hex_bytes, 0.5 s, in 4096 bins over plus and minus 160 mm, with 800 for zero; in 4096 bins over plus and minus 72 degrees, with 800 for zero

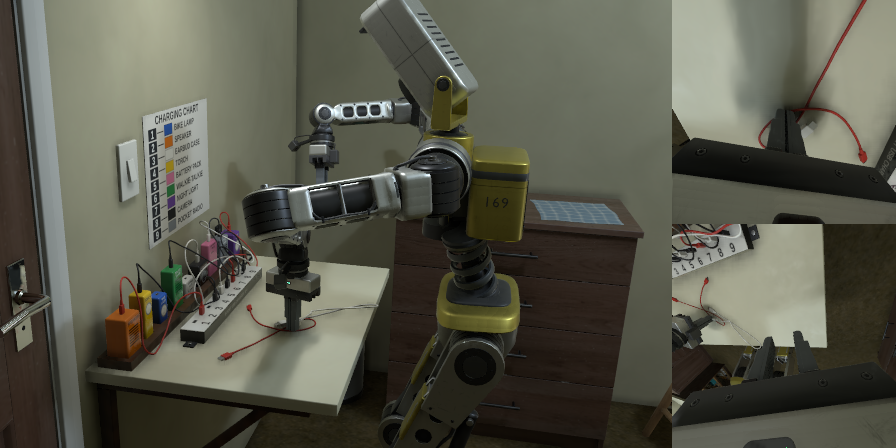R -25 460 1791, 3 94 -35, 20 34 92, 27. L -77 654 1383, 0 100 0, -88 0 47, 1. Base. Camera 672, 1 29 96, 100 -3 0

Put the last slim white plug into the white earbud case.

7EC500A368D57BB8FAC127FC8026E99C073D68DFF0800800800
